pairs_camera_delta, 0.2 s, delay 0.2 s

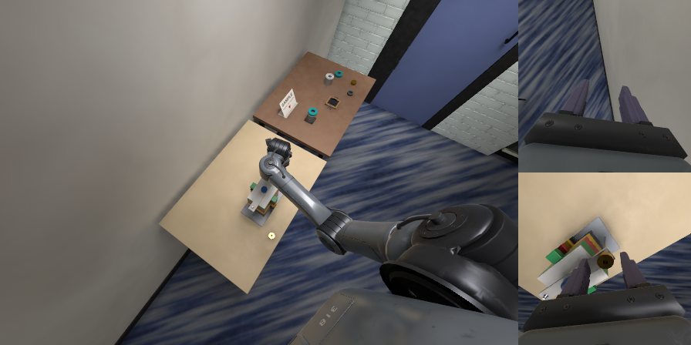R 70 5 904, 0 41 91, 86 -47 21, 54. L -674 662 357, -51 69 52, -62 -71 33, 54. Base. Head -41 65. Camera 1020, 0 -42 -91

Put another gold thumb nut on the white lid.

R: position x=+4 y=+20 z=-59 rotation rx=-0.3 ry=-6.9 rz=-15.1 | L: position x=+1 y=+0 z=+0 rotation rx=+0.0 ry=+0.1 rz=+0.0 | base forward=+0 left=+0 turn_left=+0.0
